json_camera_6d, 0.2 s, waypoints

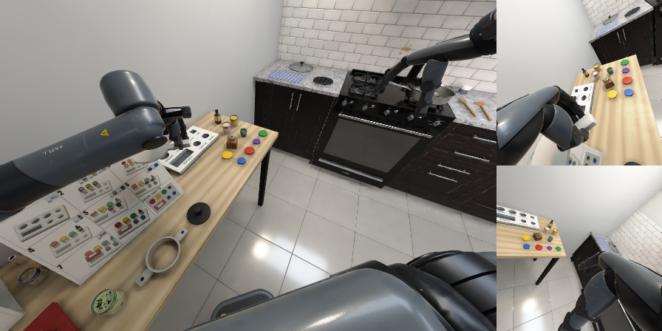R 364 -162 401, 0 67 74, -27 -72 65, 96, tips 17 -13 122, 29 106 123, 6 107 125, -13 41 67. L -210 -75 516, 2 66 75, 15 74 -66, 18, tips 17 -30 123, 25 -64 124, 6 -64 125, -14 -43 56. Base. Camera 647, 0 -67 -74
{"right": {"position": [0.364, -0.162, 0.401], "rotation": [-0.964, 0.197, -0.179, -0.266, -0.715, 0.646], "gripper": 0.096, "thumb": [0.017, -0.013, 0.122], "index": [0.029, 0.106, 0.123], "middle": [0.006, 0.107, 0.125], "ring": [-0.013, 0.041, 0.067]}, "left": {"position": [-0.210, -0.075, 0.516], "rotation": [0.988, -0.127, 0.089, 0.154, 0.739, -0.656], "gripper": 0.018, "thumb": [0.017, -0.030, 0.123], "index": [0.025, -0.064, 0.124], "middle": [0.006, -0.064, 0.125], "ring": [-0.014, -0.043, 0.056]}, "base": [0.000, 0.000, 0.000]}

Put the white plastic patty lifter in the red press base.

{"right": {"position": [0.363, -0.162, 0.399], "rotation": [-0.964, 0.197, -0.178, -0.266, -0.716, 0.645], "gripper": 0.096, "thumb": [0.017, -0.013, 0.122], "index": [0.029, 0.106, 0.124], "middle": [0.006, 0.107, 0.125], "ring": [-0.013, 0.041, 0.067]}, "left": {"position": [-0.211, -0.074, 0.515], "rotation": [0.988, -0.126, 0.090, 0.155, 0.740, -0.655], "gripper": 0.003, "thumb": [0.021, -0.061, 0.110], "index": [0.024, -0.050, 0.119], "middle": [0.006, -0.045, 0.116], "ring": [-0.013, -0.043, 0.057]}, "base": [0.001, 0.000, 0.124]}
